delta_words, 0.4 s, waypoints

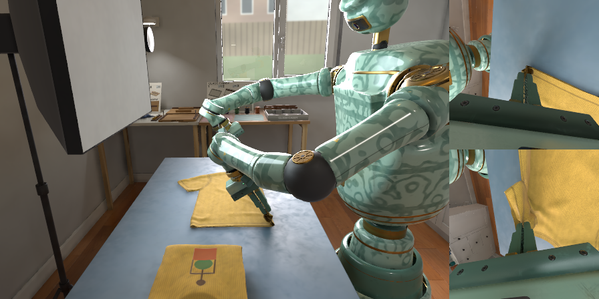R 59 353 1047, 53 85 -1, -83 52 -23, 2. L 105 403 725, 53 85 -1, -85 53 2, 4. Base. Camera 461, -1 30 95, 100 2 0

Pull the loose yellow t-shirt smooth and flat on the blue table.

R right 74 up 35 near 2 tipaway 6 cw 11 tipleft 5 close 2 L right 27 up 8 near 2 tipleft 9 open 2 B500500500
